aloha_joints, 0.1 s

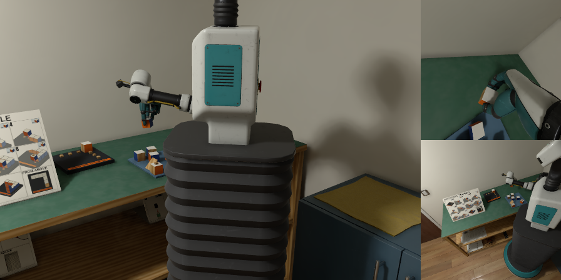R joints 5 44 99 7 -104 96, 373 -560 142, 6 -1 -100, -13 -99 0, 31, tips 15 23 124, 24 68 126, 6 69 125, -10 42 56, -22 42 51. Torso joints 453. Base. Camera -109 1111 639, 12 -94 -32, -99 -12 1
[0.082, 0.775, 1.731, 0.123, -1.823, 1.680, 0.32, 0.015, 0.023, 0.124, 0.024, 0.068, 0.126, 0.006, 0.069, 0.125, -0.010, 0.042, 0.056, -0.022, 0.042, 0.051, 0.453, 0.000, 0.000, 0.000]

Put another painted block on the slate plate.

[0.082, 0.775, 1.732, 0.122, -1.822, 1.682, 0.17, 0.017, 0.041, 0.120, 0.023, 0.058, 0.123, 0.006, 0.061, 0.123, -0.011, 0.042, 0.056, -0.022, 0.042, 0.051, 0.453, 0.000, 0.000, 0.009]
